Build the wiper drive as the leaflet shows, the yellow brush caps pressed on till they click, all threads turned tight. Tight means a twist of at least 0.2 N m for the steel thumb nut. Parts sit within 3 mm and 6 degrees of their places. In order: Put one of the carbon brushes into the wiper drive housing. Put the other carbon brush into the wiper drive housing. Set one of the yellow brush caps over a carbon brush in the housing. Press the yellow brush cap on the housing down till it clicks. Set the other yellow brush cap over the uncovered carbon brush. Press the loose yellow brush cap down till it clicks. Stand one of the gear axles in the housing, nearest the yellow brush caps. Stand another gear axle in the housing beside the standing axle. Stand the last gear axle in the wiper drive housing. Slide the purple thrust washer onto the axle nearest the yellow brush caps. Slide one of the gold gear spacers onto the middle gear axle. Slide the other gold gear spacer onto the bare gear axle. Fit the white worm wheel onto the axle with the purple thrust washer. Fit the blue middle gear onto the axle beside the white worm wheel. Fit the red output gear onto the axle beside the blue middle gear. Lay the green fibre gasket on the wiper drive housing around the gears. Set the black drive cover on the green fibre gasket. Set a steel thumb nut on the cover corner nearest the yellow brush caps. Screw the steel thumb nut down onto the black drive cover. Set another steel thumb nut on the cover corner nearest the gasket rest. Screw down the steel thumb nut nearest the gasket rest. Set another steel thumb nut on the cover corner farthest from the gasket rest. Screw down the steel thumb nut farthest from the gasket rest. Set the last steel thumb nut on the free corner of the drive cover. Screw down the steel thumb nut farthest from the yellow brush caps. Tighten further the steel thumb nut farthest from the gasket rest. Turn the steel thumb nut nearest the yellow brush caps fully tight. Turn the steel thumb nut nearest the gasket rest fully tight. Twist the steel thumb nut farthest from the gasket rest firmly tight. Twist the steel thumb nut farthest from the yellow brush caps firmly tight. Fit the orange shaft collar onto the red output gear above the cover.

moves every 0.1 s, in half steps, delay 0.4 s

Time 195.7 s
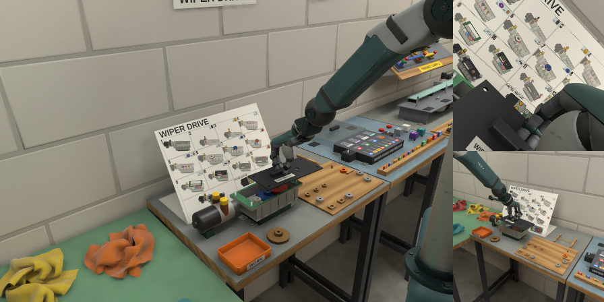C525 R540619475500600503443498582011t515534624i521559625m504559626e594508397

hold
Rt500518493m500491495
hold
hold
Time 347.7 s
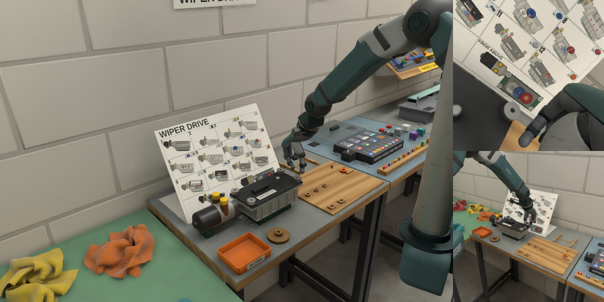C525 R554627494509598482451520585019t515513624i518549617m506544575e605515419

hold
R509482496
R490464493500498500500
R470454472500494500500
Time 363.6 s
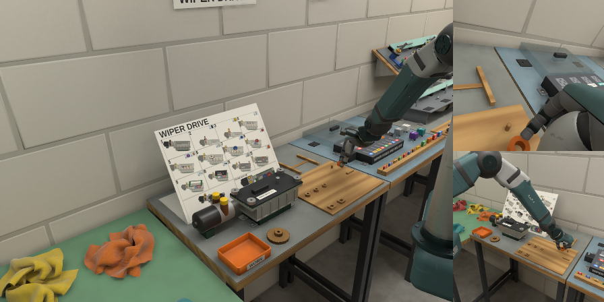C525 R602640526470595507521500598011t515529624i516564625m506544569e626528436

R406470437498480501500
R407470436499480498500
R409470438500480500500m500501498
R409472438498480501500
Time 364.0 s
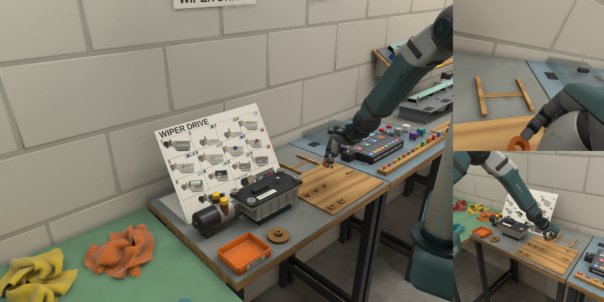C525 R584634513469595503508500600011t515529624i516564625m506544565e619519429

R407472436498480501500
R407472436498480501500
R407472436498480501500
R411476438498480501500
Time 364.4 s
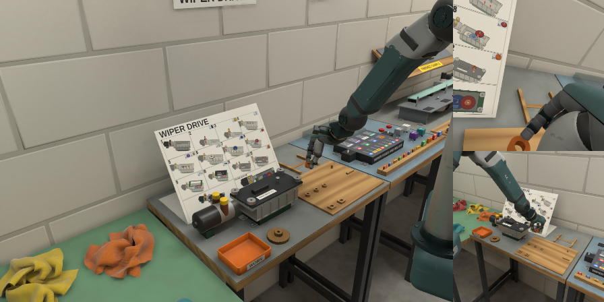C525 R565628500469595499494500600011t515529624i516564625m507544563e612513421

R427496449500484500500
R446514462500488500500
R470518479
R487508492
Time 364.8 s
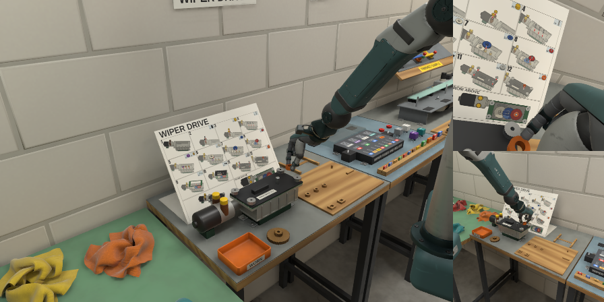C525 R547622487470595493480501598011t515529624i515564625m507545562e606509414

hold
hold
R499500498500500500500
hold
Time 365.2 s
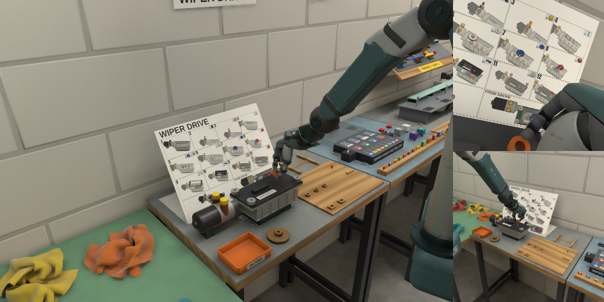C525 R538624481471595491473501596011t515529624i515564625m507545562e601510411

R503498498
R508498497
R508502497
R503504498
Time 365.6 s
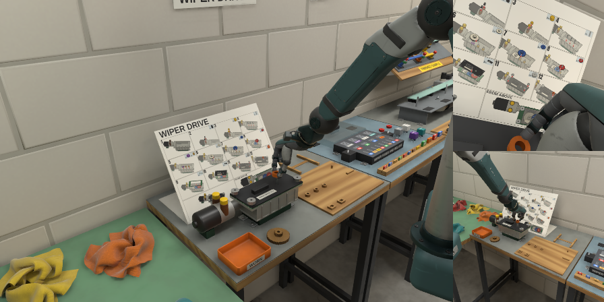C525 R537624481471595491473501596011t515529624i515564625m507545562e601510411

R500508500
R500510500
R503510500
R503510500
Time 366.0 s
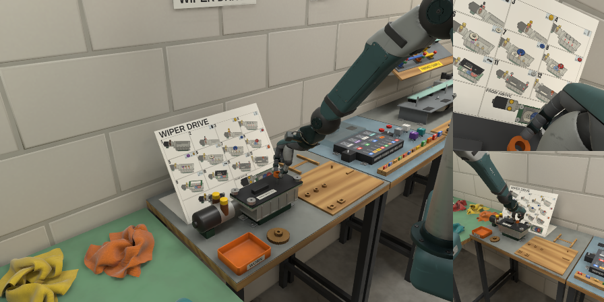C525 R538624480471595491473501596011t515529624i515564625m507545562e601510411

R500510500
R500510500
R500510500
R500512500
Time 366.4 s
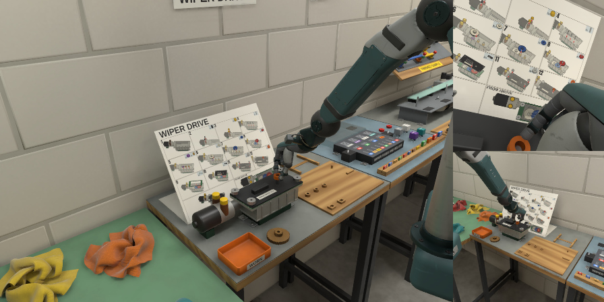C525 R538626480471595491473501596011t515529624i515564625m507545562e601511412

R500512500
R500512500
R502508499
hold
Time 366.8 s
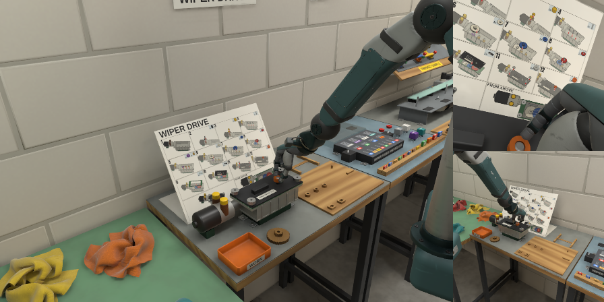C525 R538628480471595491473501596011t515529624i515564625m507545562e600512413

hold
hold
Rt502508498i501493498
Rt500502500i500498500
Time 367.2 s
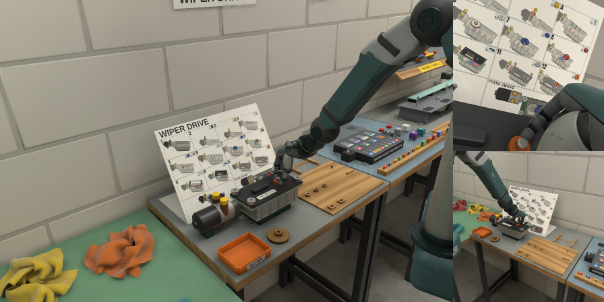C525 R538630480471595491473501596011t515529624i515564625m507545562e599513414

Rt500498500i500502500
Rt500496500i500503500
Ri500503500
Rt500498500i500502500
Ri500502500m500499504
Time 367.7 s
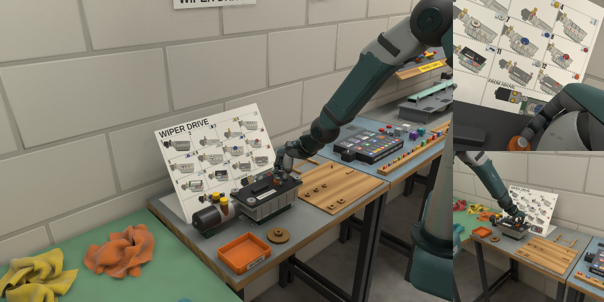C525 R538630480471595491473501596012t515528624i515565625m507545562e599513414

Ri500502500m500499506
Rt500499500m500500507
R500498500m500500506
R500490500i500501500m500500502
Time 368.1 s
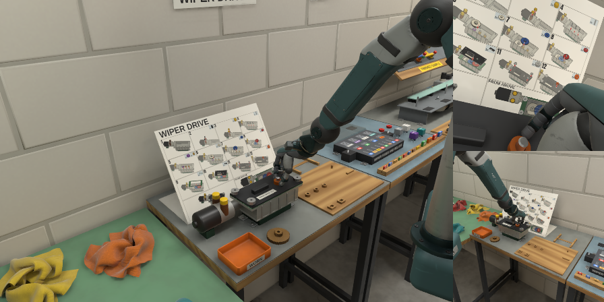C525 R538630480471595491473501596017t515525624i515568625m507545562e599513414

R500462500m500500502
R504436492503496498500m500500502
R513424473506486491500m500499503
R520428456508476484500m500500502
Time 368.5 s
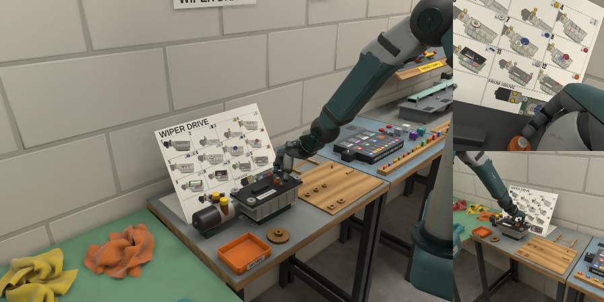C525 R538630480471595491473501596018t515524624i515570625m507544570e599513413

R523440446510470480500m500500502
R525454445509468479500
R523460446509468479500
R523464446509470481500
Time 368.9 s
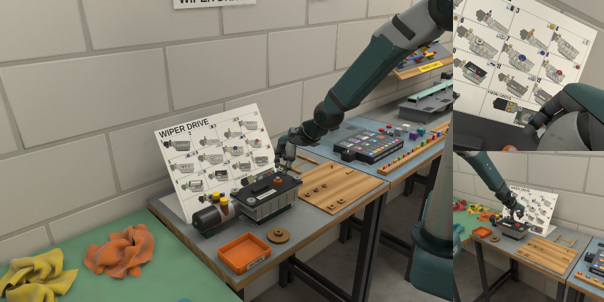C525 R540618477475596492467499594019t515524624i515571625m507543573e603506408

R523466449509470481500
R520470456508474484500
R510484476503484490500
R501496492
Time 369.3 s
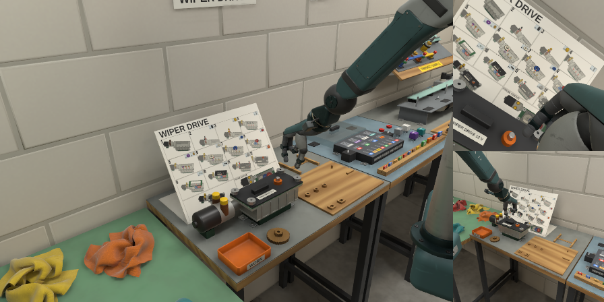C525 R546608466491599496447498585019t515524624i515571625m507543574e610497398

hold
hold
hold
hold
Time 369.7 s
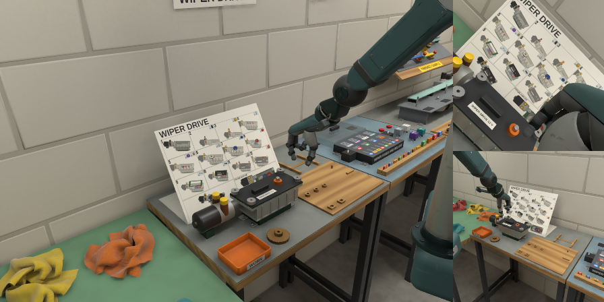C525 R550603459500600500435500576019t515524624i515571625m507543574e614492390

hold
hold
hold
hold
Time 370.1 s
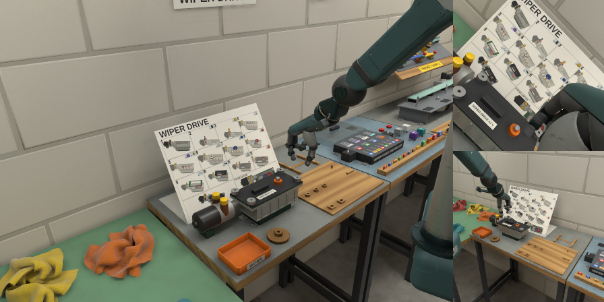C525 R550603459500600500435500576019t515524624i515571625m507543574e614492390

hold
hold
hold
hold
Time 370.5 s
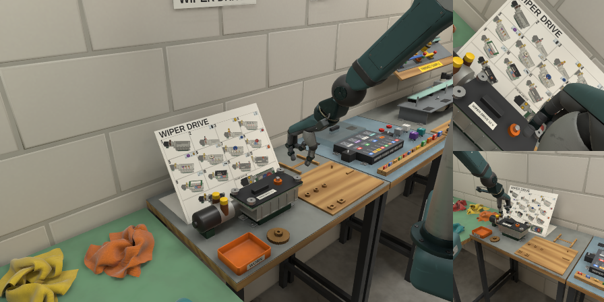C525 R549603459500600500435500576019t515524624i515571625m507543574e614492390

hold
hold
hold
hold
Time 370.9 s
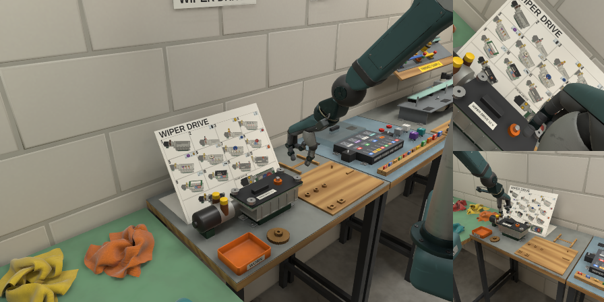C525 R549603459500600500435500576019t515524624i515571625m507543574e614492390

done
